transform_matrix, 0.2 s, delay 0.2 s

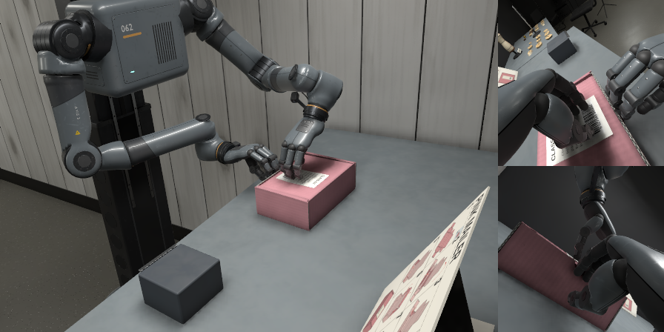R 450 81 56, 75 3 -66, 66 1 75, 26, tips 17 26 124, 25 68 125, 6 68 124, -15 69 121. L 529 75 97, -9 -4 -99, -4 100 -4, 25, tips 17 -27 124, 25 -67 125, 6 -70 126, -14 -67 121. Base. Camera 1158 -808 627, -60 68 -43, 77 63 -8
right matrix: -0.025 0.661 0.750 0.450 1.000 0.008 0.026 0.081 0.011 0.750 -0.661 0.056; gripper: 0.026; thumb: 0.017 0.026 0.124; index: 0.025 0.068 0.125; middle: 0.006 0.068 0.124; ring: -0.015 0.069 0.121
left matrix: -0.995 -0.041 -0.093 0.529 -0.037 0.999 -0.040 0.075 0.095 -0.036 -0.995 0.097; gripper: 0.025; thumb: 0.017 -0.027 0.124; index: 0.025 -0.067 0.125; middle: 0.006 -0.070 0.126; ring: -0.014 -0.067 0.121
base: 0.000 0.000 0.000

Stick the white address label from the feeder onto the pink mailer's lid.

right matrix: -0.025 0.662 0.749 0.451 1.000 0.008 0.026 0.081 0.011 0.749 -0.662 0.056; middle: 0.006 0.068 0.125; ring: -0.014 0.069 0.121
left matrix: -0.993 -0.037 -0.112 0.512 -0.034 0.999 -0.025 0.076 0.113 -0.021 -0.993 0.088; thumb: 0.017 -0.026 0.124; middle: 0.006 -0.069 0.126
base: 0.000 0.000 0.001
